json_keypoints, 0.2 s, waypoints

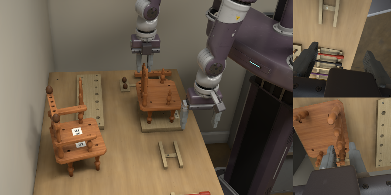R 379 -216 241, -1 0 -100, 91 -41 -1, 27. L 362 83 204, 0 0 -100, -91 42 -1, 90. Base. Camera 970 667 925, -45 -65 -61, -84 53 6
{"right": {"points": [379.2, -216.1, 360.6, 357.0, -206.4, 240.7, 400.2, -225.8, 240.5]}, "left": {"points": [361.1, 83.5, 323.7, 311.7, 106.1, 203.4, 411.6, 60.1, 204.0]}, "base": [0.0, 0.0, 0.000]}

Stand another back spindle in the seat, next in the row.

{"right": {"points": [379.0, -216.2, 377.7, 356.9, -206.5, 257.8, 400.1, -225.9, 257.6]}, "left": {"points": [360.9, 83.5, 323.7, 311.5, 106.1, 203.5, 411.4, 60.2, 204.0]}, "base": [0.0, 0.0, 0.001]}
